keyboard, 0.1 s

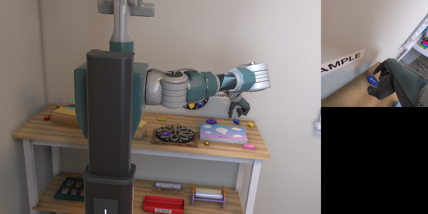R 412 595 1556, -13 95 28, 92 1 39, 23, tips 15 20 124, 15 74 126, 6 43 74, -10 40 66, -21 39 59. Base. Camera 639, 2 34 94, 100 -5 0

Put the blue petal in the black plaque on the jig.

> d2 f2 w1 i1 q1 x1
